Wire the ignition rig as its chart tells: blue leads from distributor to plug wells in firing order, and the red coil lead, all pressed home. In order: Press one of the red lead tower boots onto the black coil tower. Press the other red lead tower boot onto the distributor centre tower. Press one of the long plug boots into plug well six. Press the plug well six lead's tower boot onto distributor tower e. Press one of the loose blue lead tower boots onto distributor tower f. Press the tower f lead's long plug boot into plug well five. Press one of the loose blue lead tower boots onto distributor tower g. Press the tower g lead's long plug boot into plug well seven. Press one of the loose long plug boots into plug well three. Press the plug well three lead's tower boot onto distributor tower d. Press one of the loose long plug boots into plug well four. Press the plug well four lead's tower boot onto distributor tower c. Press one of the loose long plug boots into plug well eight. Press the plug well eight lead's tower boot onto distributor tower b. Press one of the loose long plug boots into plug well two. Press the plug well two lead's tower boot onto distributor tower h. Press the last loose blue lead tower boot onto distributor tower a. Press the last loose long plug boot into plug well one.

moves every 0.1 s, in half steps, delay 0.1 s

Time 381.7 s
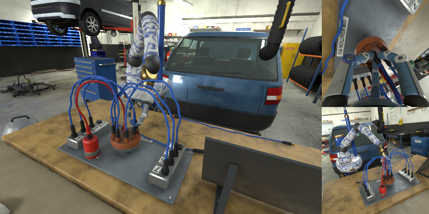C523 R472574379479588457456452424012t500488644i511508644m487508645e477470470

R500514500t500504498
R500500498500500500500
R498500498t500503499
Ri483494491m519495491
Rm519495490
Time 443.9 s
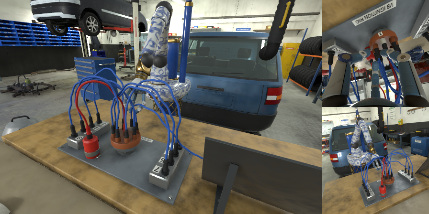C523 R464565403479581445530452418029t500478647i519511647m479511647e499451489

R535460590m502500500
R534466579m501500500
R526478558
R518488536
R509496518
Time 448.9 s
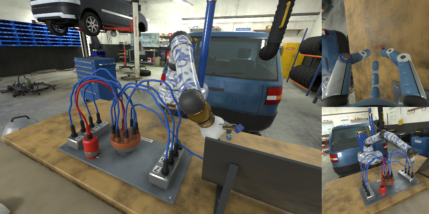C523 R558586361563574525431568473028t500478647i519511647m481511647e515499416

R492536499
R496522499
R498510500500500500500
hold
hold
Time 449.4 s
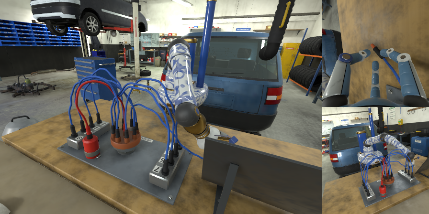C523 R556593361563574524431568473028t500478647i519511647m481511647e514503414

R500500500
R502502502
R502504502
R504506503500500502500
R503508505
R505510505498500502500
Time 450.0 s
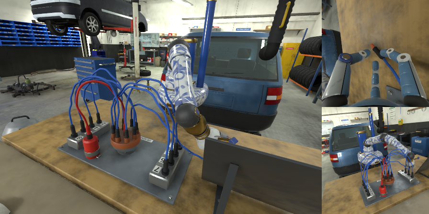C523 R557594361562574524431567473028t500478647i519511647m481511647e515503414

R503510505498500502500
R505508505500500502500
R505508505499500504500
R503508505
R503508505
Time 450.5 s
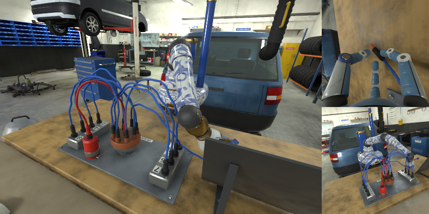C523 R558597363561576524429565473028t500478647i519511647m481511647e516502414

R505508505500500502500
R505510505
R504510503
R502510500
R502510500
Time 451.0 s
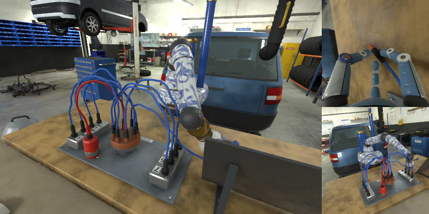C523 R559599363560576524429565473028t500478647i519511647m481511647e517503414

R502510502
R500510502
R500512500
R500512500
R500498500
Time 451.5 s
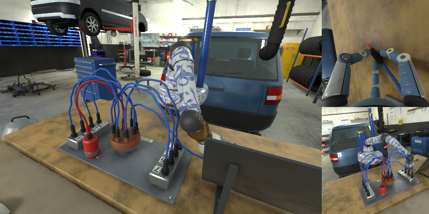C523 R559602364560576523429565473027t500478647i519509646m481509646e517505414

Ri501503501
hold
Ri500501500
hold
Ri500501500
R500500500t500504500i497499500m502499500
R502508498t500509500i492496500m507496500
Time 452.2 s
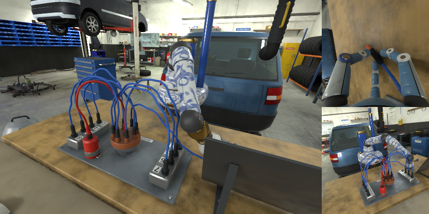C523 R559602363560576523429564473026t500479647i518510647m481511647e517504414

R502514498t500503499i498499499m502499499
R502512500t500506497i493497497m508496497
Rt500506497i494498497m508498497
Rt500507497i493499498
Rt500508497i493499497m508499497
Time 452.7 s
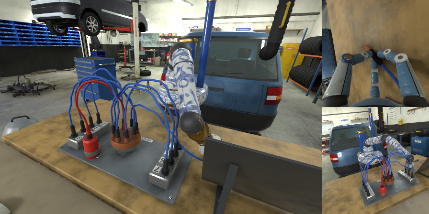C523 R559603363560576524429565472015t500483646i513506645m486506645e517506413

Ri492498497m509498497
Rt500509496i491497496m510497496
hold
Rt500510495i490496495m511496494
Rt500511495i489495495m512496494
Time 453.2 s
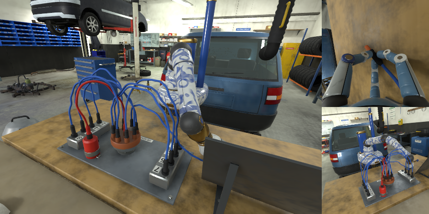C523 R559603363560576524429565473013t500484646i512505645m487506645e517506413

Rt500512494i488495494m513495493
Ri487494493m513494493
hold
R500502500
R500490500
R500474500
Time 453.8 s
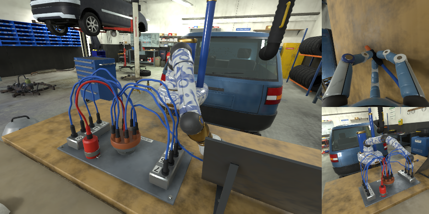C523 R559602363560576524429565473011t500486645i512505645m487506645e517505414

R500462500m514493492
R500462502t500507497m514492492
R500476502i486494492
hold
Ri486495492
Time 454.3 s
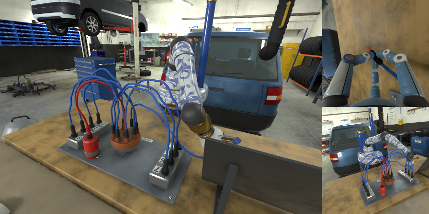C523 R560595363560576523429565472010t500488644i512504645m487506645e517500415

hold
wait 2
R496494499498500502500
R494486501493498505500
R485476505486496510500
R476468508479494515500i485496492
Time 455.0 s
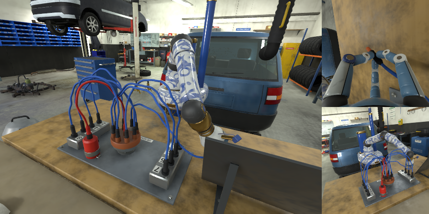C523 R558593364557580520427560468010t500488644i512504645m488506645e517495417

R466460510472492521500
R457454511464490530500
R449450513459486535500
R447450515456484539500
R445452514458484541500i484497492
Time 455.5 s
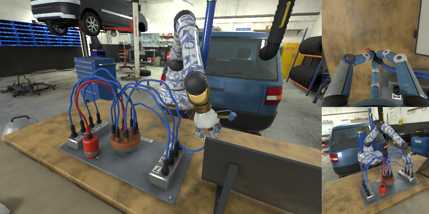C523 R545582366532595496420525446010t500488644i512504645m488507645e521470431

R445452514460484542500
R445454514462484544500t500506497i484497491m514491491
R445456514463484546500
R447458513465486547500i483498491
R447462511468488545500
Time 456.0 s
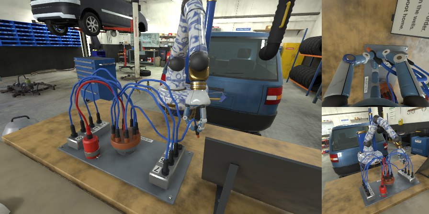C523 R530569369497593465430473434009t500488644i512505645m488506645e532454450

R454476506473490540500
R462492499478492533500
R471510491485496526500
R478526488491498517500
R486534485494500509500
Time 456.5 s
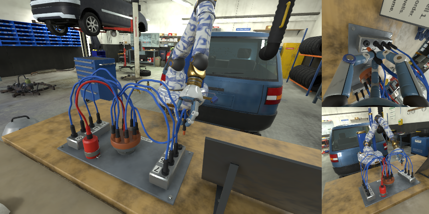C523 R520568369477583448445445437009t500488644i511505644m488506645e548456454

R490534486497500504500
R496526491
R497516495
R498506498
hold
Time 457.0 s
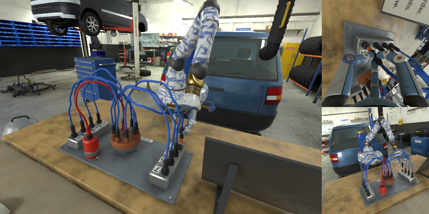C523 R519574366476582447446444437011t500488644i511506645m486506645e551460449

hold
R498504500504500503500
R496508497507500505500
R499510496507500505500t500506498i483497491m518493490
R499510496507500505500
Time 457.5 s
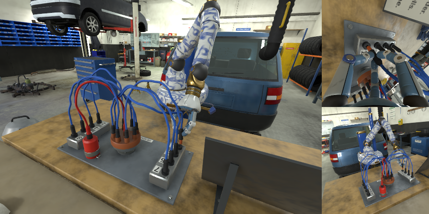C523 R518576366474583451448445435012t500488644i512506645m485506645e552462448

hold
hold
hold
hold
R500502502
R500504502
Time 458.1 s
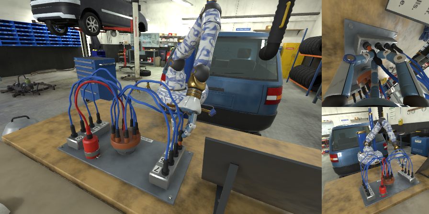C523 R518577366473584452449445434012t500488645i512506645m485506645e552463447

R498506502
R494508499t500505497m519494490
R496510499
R498510498502500500500
R500510500
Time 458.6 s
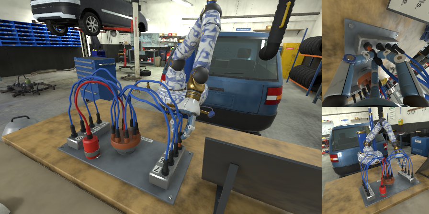C523 R518579366472584453449446434012t500488644i512506645m485507645e552464445

R500510500502500498500t500504498i482497490
R500512500
R498514500
R500516500502500500500t500503499m519493489
R500514498
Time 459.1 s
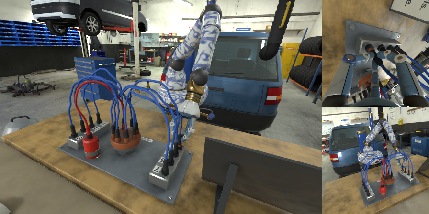C523 R518581366473584454448447433012t500489644i512507645m486507645e552465444

hold
R498508500
R498508500t500502500
hold
Rt500501500i487496494m515494493
R500504498i495499498m505498498
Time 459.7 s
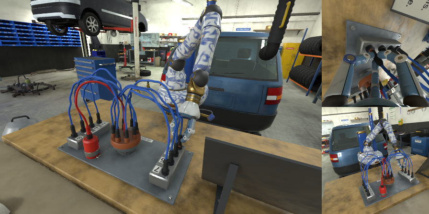C523 R518582366473584454448447433012t500489644i512507645m486508645e552466443

R500498498t500499500i500501500m499500500
R498494498i499500500m501500500
R496492497i499500500m501500500
R494488497t500501499
R492484497m502500499
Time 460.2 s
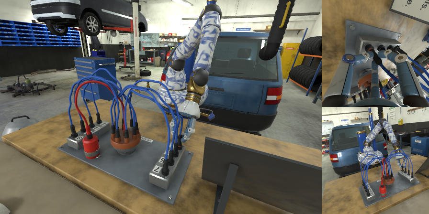C523 R517580365473585454448447433016t500486645i514508646m484508646e551465444

Rt500504498i498500499
hold
Rt500507497
hold
Rt500504498i496498498m503499499
Rt500512494i484491491m516491492
Rt500521488i473485481m526485482
Rt500525485i471484477m528484478
